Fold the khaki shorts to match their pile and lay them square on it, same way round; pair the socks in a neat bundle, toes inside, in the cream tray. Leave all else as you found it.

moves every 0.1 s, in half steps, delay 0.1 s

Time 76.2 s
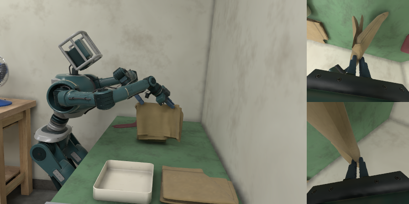C512 R536574595569563536504447585009e449557519 L493574597567574494505504600010e466545673

R538472537517502499500 L537472539500502500500
R539478538518502498500 L538478540
R539484538517500497500 L538482540
R536488536516500498500 L537486539e496496538
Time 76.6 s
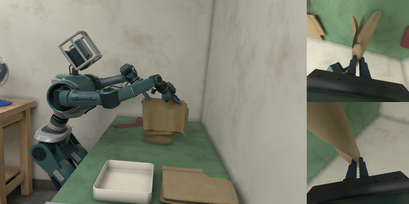C512 R546568604569557545504435576009e455557529 L503568606567574493505504600010e466545683

R534492535514502500500 L533492537
R533494537513502499500 L530494537
R532498536513500499500 L530498537500502500500
R532498536513500499500 L532496538
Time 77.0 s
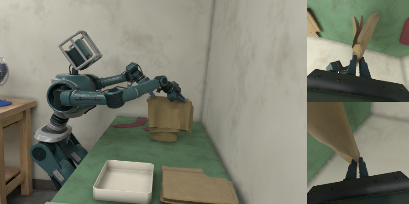C512 R553567612569552550505428569009e459559538 L510567615567574493506504600010e465545691

R533498537513502499500 L532496538
R533496537511502498500 L530496537501500498500
R530496537510502499500 L531498540
R532498538510500499500 L531498540
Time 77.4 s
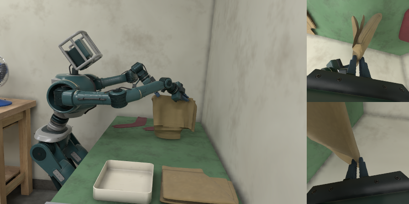C512 R559567619570548553505423563009e462560545 L516567622567574493506504600010e464547696

R534498539510500499500 L531498540
R534498539510502499500 L532498543
R533498541507504497500 L530498542497502501500e490502529
R529498539502506494500 L528498541
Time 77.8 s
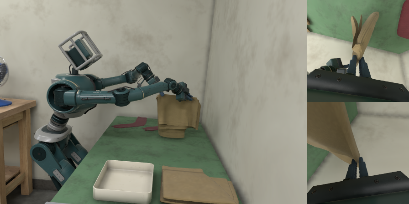C512 R567567628570544557505418557009e464560560 L524567631567574493507504600010e463549702

R518498524 L517498526497502501500
L504498508
hold
hold
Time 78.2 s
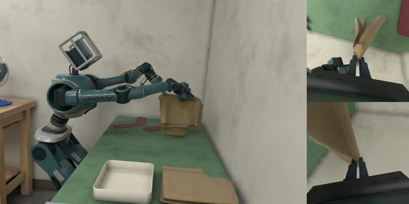C512 R570566632572543555505418557009e463559571 L527567635566574491508506600010e462549706

R500500500
hold
hold
hold
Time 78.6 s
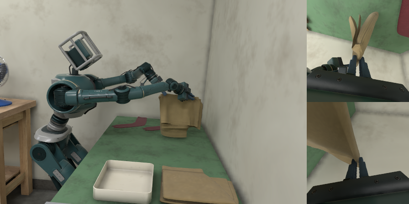C512 R570567632572543555505418557009e463559571 L527567635567574491508505600010e462549706

hold
hold
hold
B500499500
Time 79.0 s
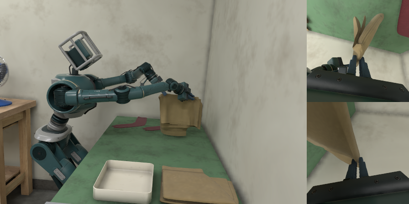C512 R570567632572543555505418557009e463559571 L527567635566574491508505600010e462549706

B500496500
B501491500
B502487501
B502483501
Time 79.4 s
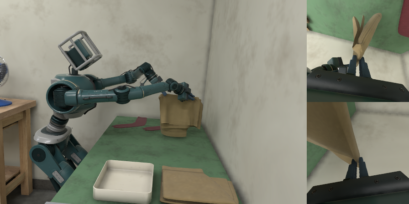C512 R570567629572543555505418557009e464559567 L527567632567574491508505600010e462549703

B502479501
B502476501
B503473501
B504470501
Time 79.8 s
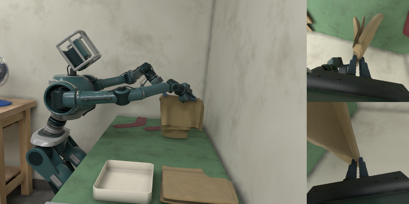C512 R570567620572543555504418557009e464559560 L527567624567574491507505600010e462549696

B504468502
B504466502
B504464502
B504463501
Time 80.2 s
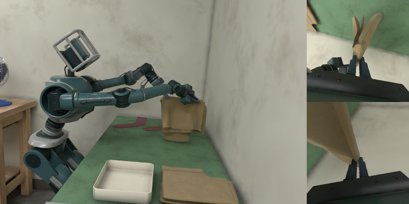C512 R572567605571543556504418557009e466559543 L529567608567574491507505600010e463549678

B504463501
B504463502
B504463502
B504463502
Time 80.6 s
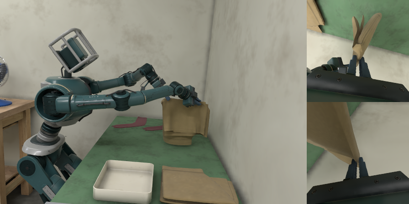C512 R573567589571543556504418557009e467559527 L530567592567574492506505600010e464549662

B504464501
B503466501
B503468501
B503470502
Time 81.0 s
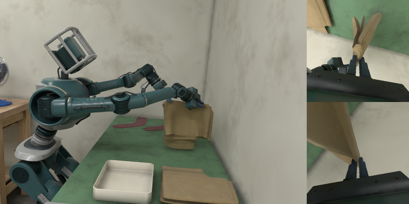C512 R574567576571543556504418557009e468559515 L531567579567574492506505600010e464549650

B503473502
B503476501
B503480501
B502483501
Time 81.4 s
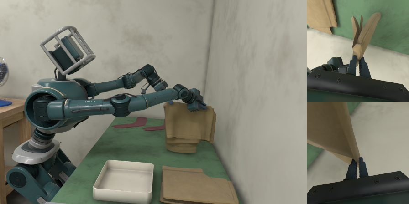C512 R575567565571543557503418557009e470559501 L532567567567574492506505600010e465549637

B501487500
B501491500
B501495500
hold
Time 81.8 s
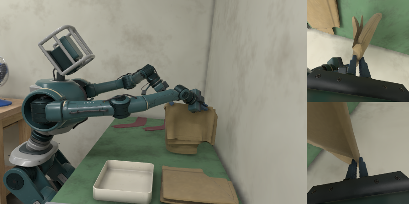C512 R575567561570543557503418557009e470559497 L532567563567574492505505600010e466549632

hold
B500499500
B500497500
B500496500
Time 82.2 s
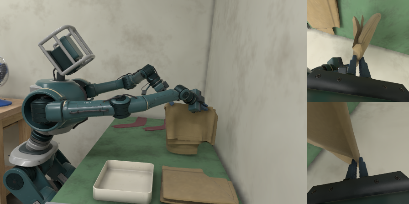C512 R575567561571543557503418557009e470559497 L532567563567574492506506600010e466549632

B500495501
B501494501
B501494500
B501493500
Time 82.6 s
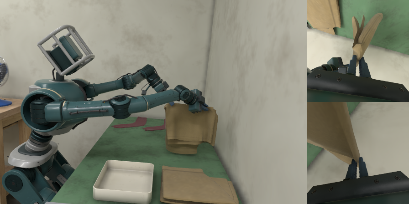C512 R575566559570543557503418557009e471559495 L532567561567574492505505600010e466549630

B501493500
B501492500
B501491500
B501491501
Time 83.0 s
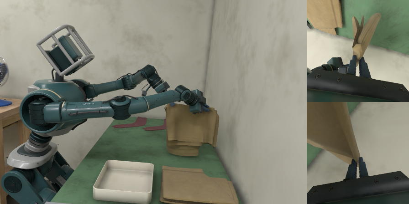C512 R576567555570543557503418557009e471559491 L533567557567574492505505600010e466549626

B501491501
B501490501
B501489500
B501489500
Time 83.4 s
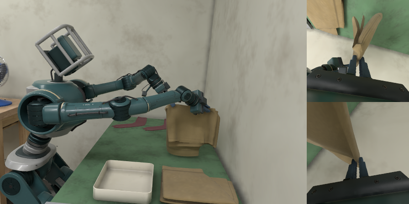C512 R576567551570543557503418557009e471559488 L533567554567574493505505600010e466549623

B501490500
B501490501
B501489501
B501489501
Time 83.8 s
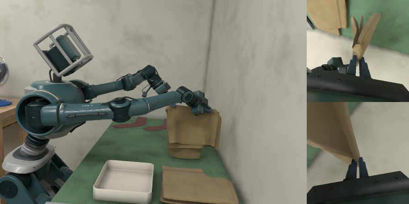C512 R576567547570543557503418557009e472559482 L533567549567574493505505600010e466549617

B501490500
B501490500
B501490500
B501491501
